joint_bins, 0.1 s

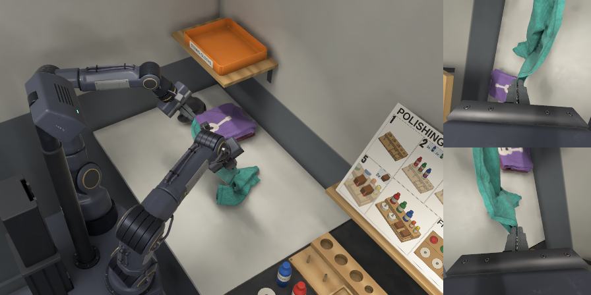R joints -14 0 12 97 -21 58 -58, 454 -128 296, 52 22 -82, 85 -13 51, 2. L joints 22 1 49 97 -21 58 -57, 456 124 296, 52 -22 -83, -86 -13 -50, 2. Torso joints 400. Base. Camera -161 -943 1404, 40 57 -72, 83 -55 3

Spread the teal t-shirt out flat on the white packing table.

127 126 129 123 127 130 127 3 127 126 128 122 128 131 127 3 128 128 128 128
